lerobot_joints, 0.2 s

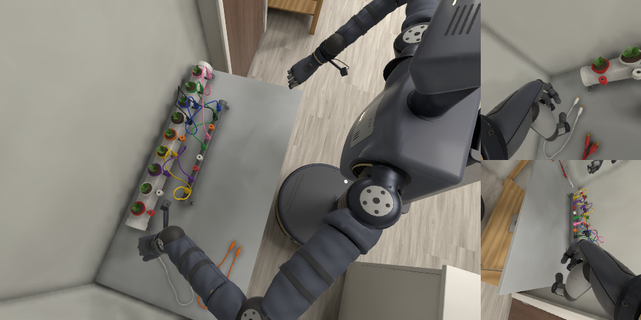R joints 57 85 -100 128 30 -18 -3, 383 -282 141, 40 -15 -90, 34 94 0, 11, tips 18 28 106, 18 66 108, 6 43 74, -10 40 66, -21 39 60. L joints 85 72 -111 87 51 -46 73, 559 527 177, 0 -1 -100, -82 -58 1, 10, tips 18 -29 107, 18 -65 108, 6 -43 74, -10 -41 66, -21 -39 60. Torso joints 782. Base. Camera 249 414 1106, 19 -28 -94, -90 -43 -5
{"right_j1.pos": 56.6, "right_j2.pos": 84.8, "right_j3.pos": -100.1, "right_j4.pos": 127.7, "right_j5.pos": 30.5, "right_j6.pos": -18.1, "right_j7.pos": -3.4, "right_grip.pos": 12, "right_thumb_x.pos": 17.5, "right_thumb_y.pos": 28.0, "right_thumb_z.pos": 106.1, "right_index_x.pos": 17.6, "right_index_y.pos": 65.6, "right_index_z.pos": 107.9, "right_middle_x.pos": 6.2, "right_middle_y.pos": 43.4, "right_middle_z.pos": 73.9, "right_ring_x.pos": -10.0, "right_ring_y.pos": 40.4, "right_ring_z.pos": 66.0, "right_little_x.pos": -21.4, "right_little_y.pos": 39.0, "right_little_z.pos": 59.7, "left_j1.pos": 85.3, "left_j2.pos": 72.0, "left_j3.pos": -110.8, "left_j4.pos": 86.6, "left_j5.pos": 50.9, "left_j6.pos": -46.2, "left_j7.pos": 73.3, "left_grip.pos": 11, "left_thumb_x.pos": 17.8, "left_thumb_y.pos": -28.9, "left_thumb_z.pos": 107.0, "left_index_x.pos": 17.8, "left_index_y.pos": -65.4, "left_index_z.pos": 108.0, "left_middle_x.pos": 6.1, "left_middle_y.pos": -43.4, "left_middle_z.pos": 73.9, "left_ring_x.pos": -9.6, "left_ring_y.pos": -40.6, "left_ring_z.pos": 65.8, "left_little_x.pos": -21.1, "left_little_y.pos": -39.1, "left_little_z.pos": 59.5, "t1.pos": 781.7, "forward.pos": 0.0, "left.pos": 0.0, "turn_left.pos": 0.0}

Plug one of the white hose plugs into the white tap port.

{"right_j1.pos": 56.6, "right_j2.pos": 84.8, "right_j3.pos": -100.1, "right_j4.pos": 127.7, "right_j5.pos": 30.4, "right_j6.pos": -18.1, "right_j7.pos": -3.3, "right_grip.pos": 12, "right_thumb_x.pos": 17.5, "right_thumb_y.pos": 27.8, "right_thumb_z.pos": 106.1, "right_index_x.pos": 17.7, "right_index_y.pos": 66.0, "right_index_z.pos": 107.2, "right_middle_x.pos": 6.1, "right_middle_y.pos": 43.4, "right_middle_z.pos": 73.8, "right_ring_x.pos": -10.1, "right_ring_y.pos": 40.5, "right_ring_z.pos": 65.7, "right_little_x.pos": -20.8, "right_little_y.pos": 39.1, "right_little_z.pos": 59.0, "left_j1.pos": 82.2, "left_j2.pos": 67.5, "left_j3.pos": -110.2, "left_j4.pos": 80.8, "left_j5.pos": 49.4, "left_j6.pos": -49.2, "left_j7.pos": 82.3, "left_grip.pos": 11, "left_thumb_x.pos": 17.9, "left_thumb_y.pos": -28.7, "left_thumb_z.pos": 107.0, "left_index_x.pos": 17.8, "left_index_y.pos": -65.4, "left_index_z.pos": 108.0, "left_middle_x.pos": 5.8, "left_middle_y.pos": -43.5, "left_middle_z.pos": 73.3, "left_ring_x.pos": -9.6, "left_ring_y.pos": -40.6, "left_ring_z.pos": 65.6, "left_little_x.pos": -20.5, "left_little_y.pos": -39.6, "left_little_z.pos": 58.7, "t1.pos": 781.7, "forward.pos": 0.0, "left.pos": 0.0, "turn_left.pos": 0.0}
